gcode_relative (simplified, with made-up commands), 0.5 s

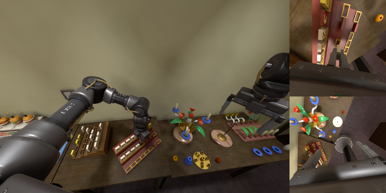R 450 -290 467, 0 0 -100, -59 -80 0, 110. L 455 113 147, 0 0 -100, -61 -79 0, 10. Camera 134 20 774, 76 17 -62, 22 -97 0

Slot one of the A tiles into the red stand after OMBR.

T2 G91 G1 X0.2 Y-0.2 Z-42.2 A0.0 B0.0 C0.5 S0.2
